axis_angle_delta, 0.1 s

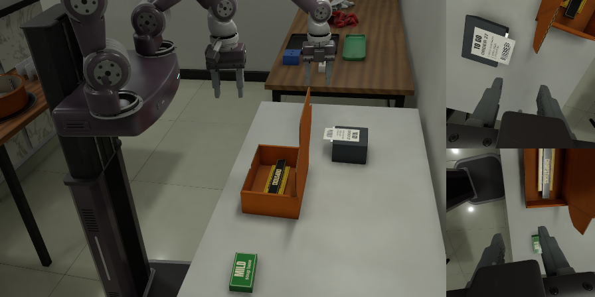R 324 -76 1173, 1 1 -100, 100 0 1, 50. L 563 213 1072, 0 0 -100, -100 0 0, 51. Base. Camera 496 -1113 1666, -16 83 -53, 99 14 -8

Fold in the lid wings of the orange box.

right position: -0.2 0.0 0.0
left position: -0.1 0.0 0.1; rotation: -0.35 -0.94 0.03 0.2
base: -3.2 1.8 -4.3
